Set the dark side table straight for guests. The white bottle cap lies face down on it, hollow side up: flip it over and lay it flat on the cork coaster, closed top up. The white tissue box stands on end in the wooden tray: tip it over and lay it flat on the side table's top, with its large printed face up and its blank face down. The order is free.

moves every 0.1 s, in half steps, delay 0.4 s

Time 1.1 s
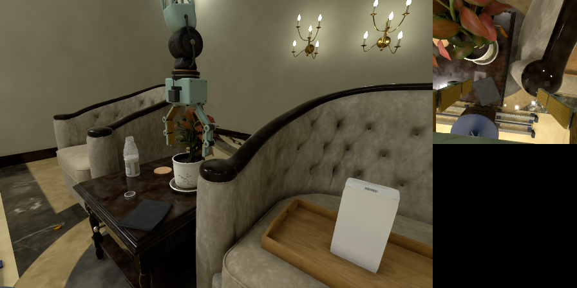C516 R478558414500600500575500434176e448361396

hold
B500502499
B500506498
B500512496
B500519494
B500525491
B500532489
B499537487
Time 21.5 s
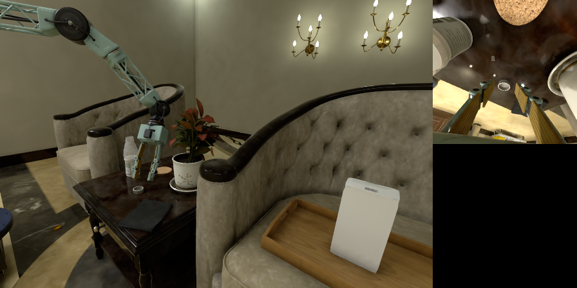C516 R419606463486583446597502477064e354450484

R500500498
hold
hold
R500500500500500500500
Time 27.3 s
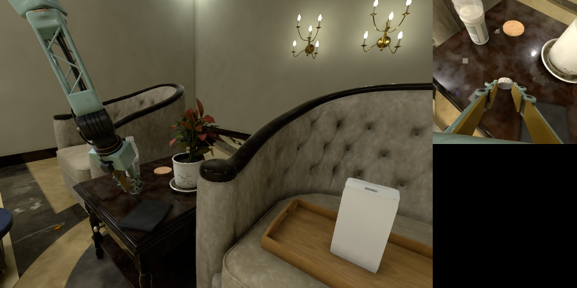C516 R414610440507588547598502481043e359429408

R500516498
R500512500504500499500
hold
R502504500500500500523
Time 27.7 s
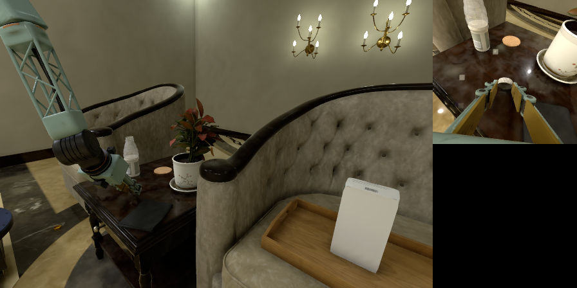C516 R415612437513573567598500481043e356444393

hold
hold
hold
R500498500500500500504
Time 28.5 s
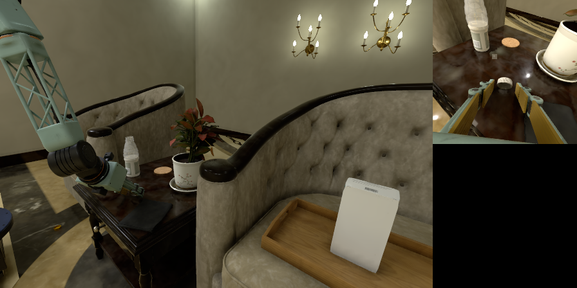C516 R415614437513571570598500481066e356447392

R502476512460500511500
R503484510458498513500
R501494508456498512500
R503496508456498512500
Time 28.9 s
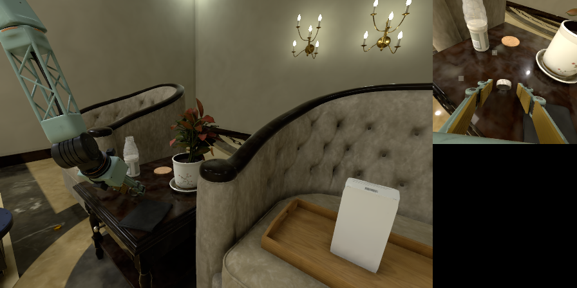C516 R415611438512577562598500481075e358436399

R503496508458498511500
R503498506462498509500
R503498506465498508500
R503498506465498508500
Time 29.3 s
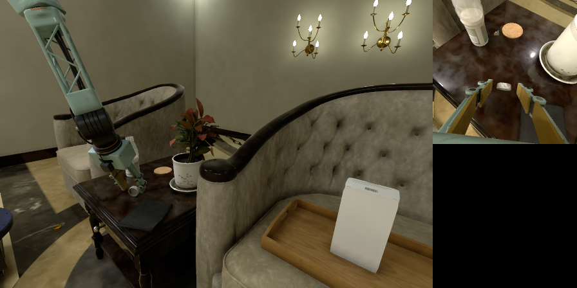C516 R415608440506592539598502480075e360423416

R501500508465498508500
R501500506463498507500
R501500506463500507500
R501502506461500507500
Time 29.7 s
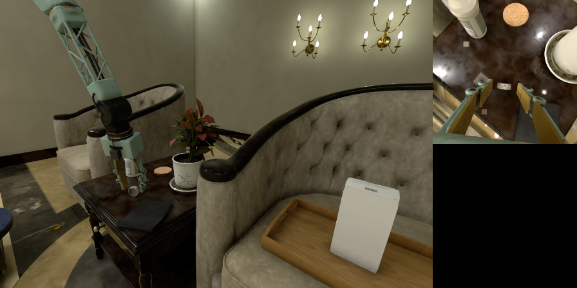C516 R416607442500599517598503481075e360420431

R501502506457498506500
R503504508455498506500
R503504508455498506500
R501504506453498506500
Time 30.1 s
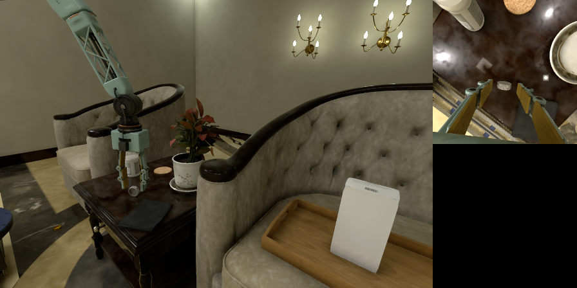C516 R416607443495600495598504481075e360422446

R503504506453498504500
R503506510453498504500
R504514515453498504500
R504520519455498504500
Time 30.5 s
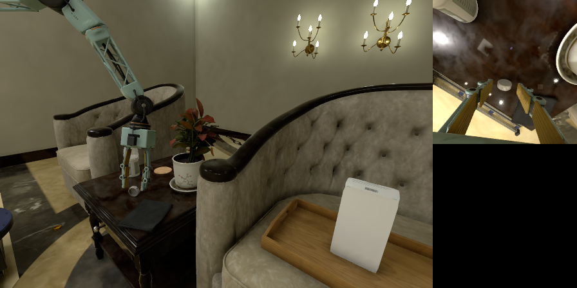C516 R416608444491596472598504481075e360428459

R502522518461498503500
R502518514472498500500
R501512508484498500500
R500506502492498499500
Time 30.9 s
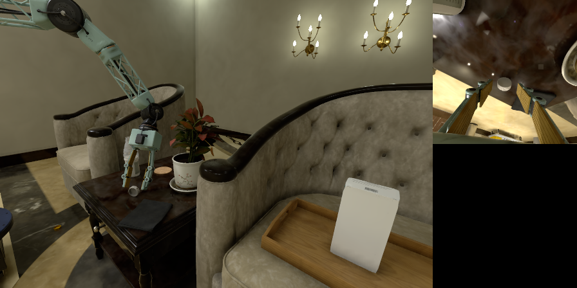C516 R417609447487581443598502481075e356451478

hold
hold
hold
R500500498500500500491
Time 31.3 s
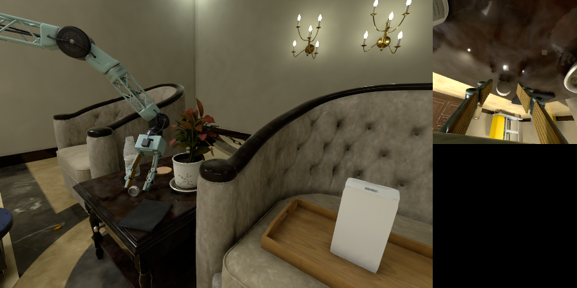C516 R417612450486571431598501481075e353465484

R498502498
R497504496500500500483
R495506495
R497506496
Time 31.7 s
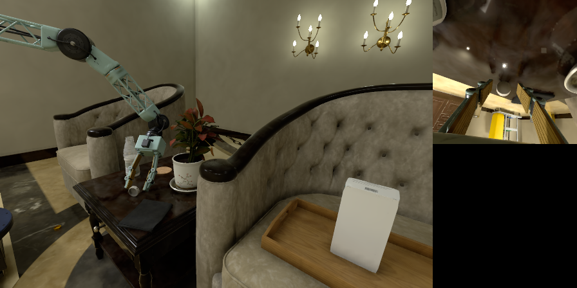C516 R417612450487571431598500481075e353465484

R499504496
R500502498
R500500500500500500479
hold
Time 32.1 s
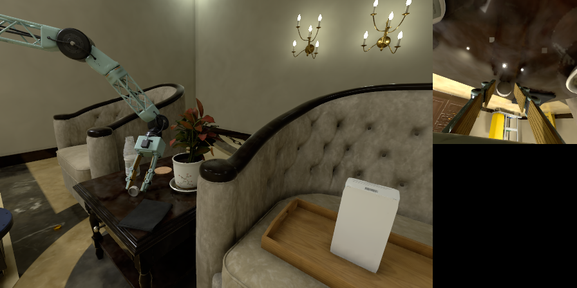C516 R416613449487571431598500481058e353465484

hold
hold
R500494500
R500484500500500500493
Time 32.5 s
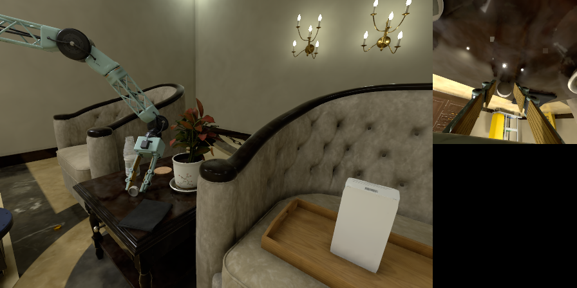C516 R416614448487571431598500481044e353465484

R501478504506500499500
R502478512518500498500
R506482519529500498500
R507488523537500497500
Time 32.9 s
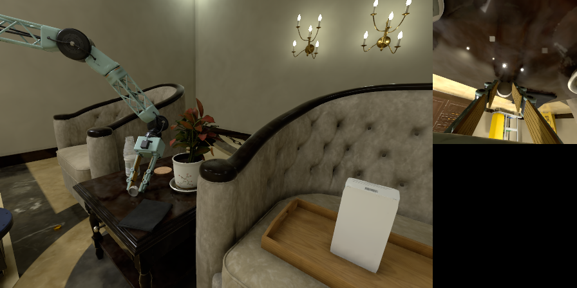C516 R416613448487571431598500481043e353464484

R507492525543500496500
R507494527545500496500
R506494531545500496500
R508494535545500496500
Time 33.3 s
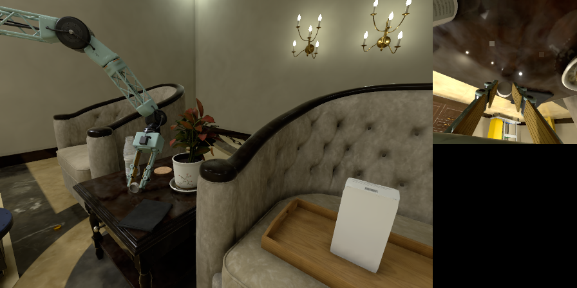C516 R417609451489577437598500482043e355453482

R511494542545500496500
R512494548545500496500
R513496552545500496500
R515496556545500494500
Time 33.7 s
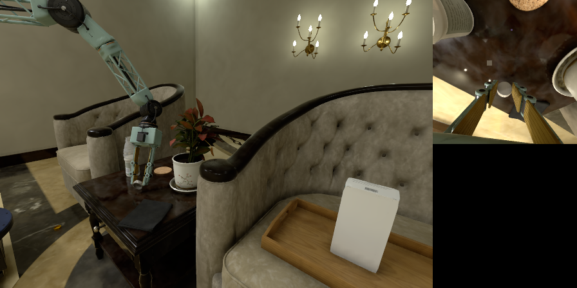C516 R418608456493591459599501484043e357436474

R516496561545500494500
R516498561543500494500
R516500561541500495500
R516500561541500495500
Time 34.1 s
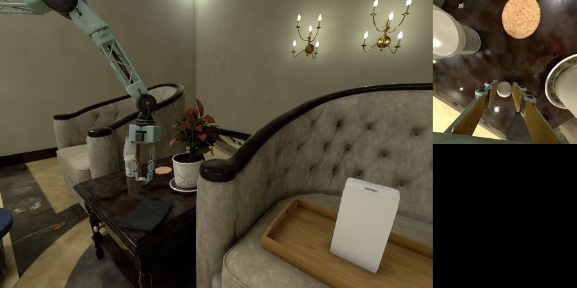C516 R420607467497599489599501485043e358425464

R518500563541500493500
R518500565541500493500
R518502565543500494500
R518500563545500492500
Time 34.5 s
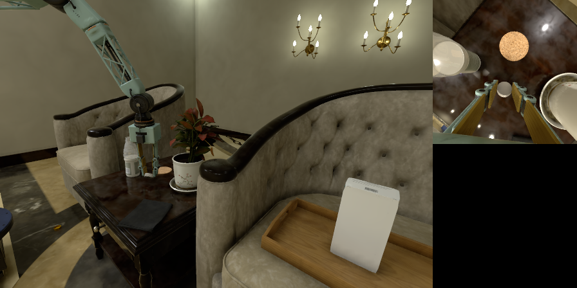C516 R423607478500599511599501486043e359424460

R519500559546500490500
R517502555545500492500
R517502555545500492500
R514500544541500493500
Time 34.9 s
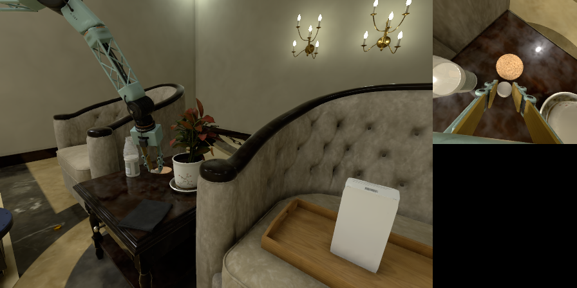C516 R426607493503593538599502487043e361430453

R514500532533500492500
R508502519521500495500
hold
hold
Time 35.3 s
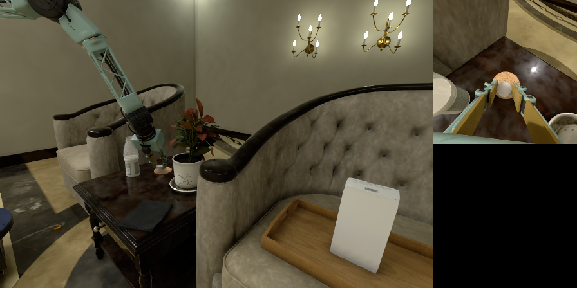C516 R429607505507579561599501488043e361441448

hold
R500506500
R500512500
R500520498
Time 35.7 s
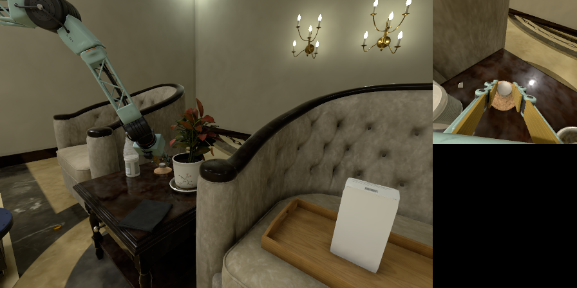C516 R430607508508571570599500488043e362446446

R500524498
R500520498
R500514500
hold
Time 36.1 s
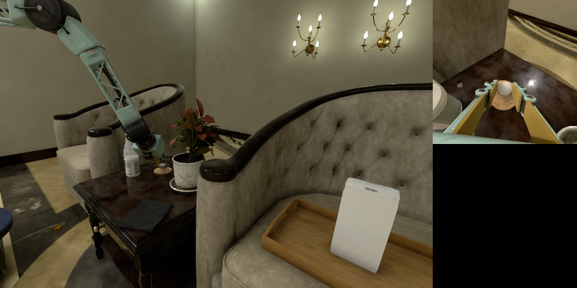C516 R430609508508571570599500488043e362448445

R500502500500500500522
hold
hold
hold
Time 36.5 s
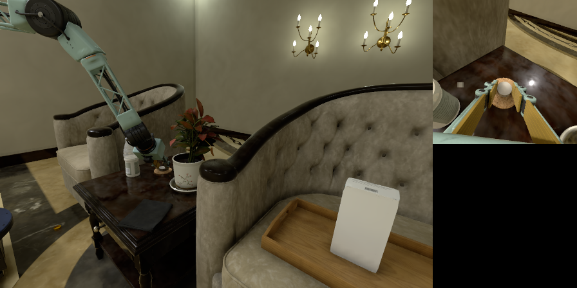C516 R430612508508571570599500488043e361452445

hold
hold
hold
hold
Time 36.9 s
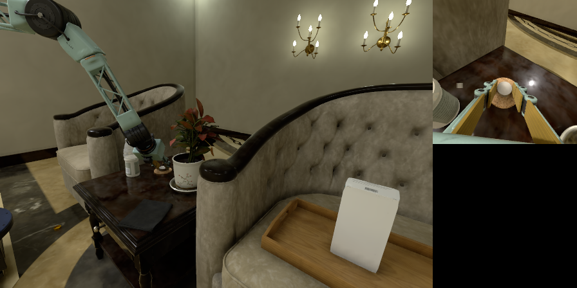C516 R430613508508571570599500488053e361452445

R500482498
R501462494500502500508
R503436492498504502500
R503422494494504503519
R509404505485510508500
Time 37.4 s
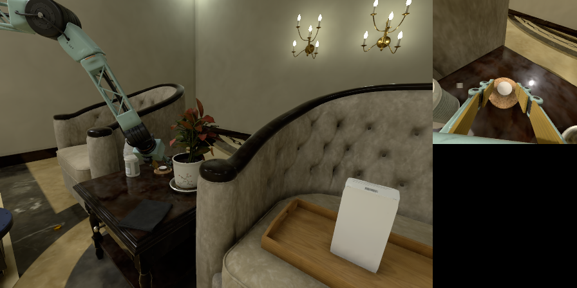C516 R430613508508571570599500488066e361452445

R514394514478518511514
R516392518474522515500
R510392515472522516516
R501398508472522516500
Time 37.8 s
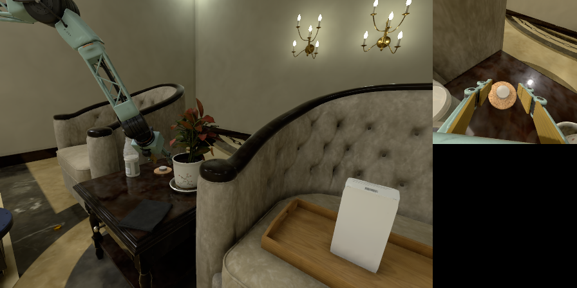C516 R430602506510572569599500485084e362439445

R490404503474520517514
R481408491473520519500
R472412484473520519500
R469416478473520519511
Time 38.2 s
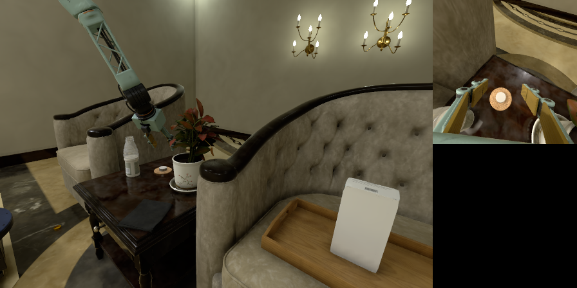C516 R433577509514583554595505468110e356405457

R469420476475520519500
R472422470475520521512
R475422460473520523500
R478420453473522525511
